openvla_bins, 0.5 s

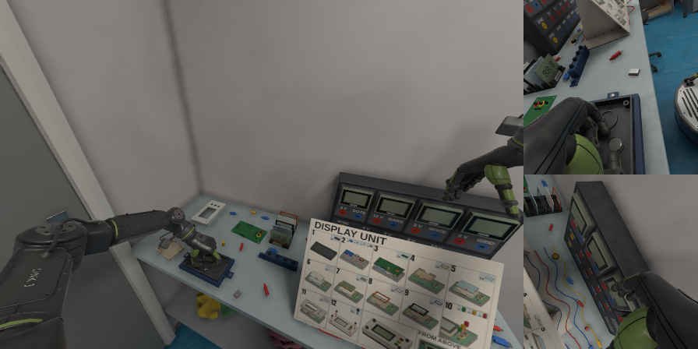R 507 68 419, 3 99 15, -9 -15 99, 96, tips 15 -12 123, 21 106 124, 4 106 125, -13 107 122, -28 104 102. L -207 346 663, 1 96 28, -100 1 -2, 12, tips 17 -28 106, 17 -67 108, 6 -44 66, -10 -42 58, -22 -41 53. Base. Head 19 28. Camera 626, 0 -88 -47

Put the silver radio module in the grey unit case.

128 128 128 128 128 128 255 128 128 128 128 128 128 128 128 128 128 128 128 128 128 128 128 117 123 128 128 128 41 128 129 128 128 128 128 128 128 132 128 129 132 128 129 131 128 128 128 128 128
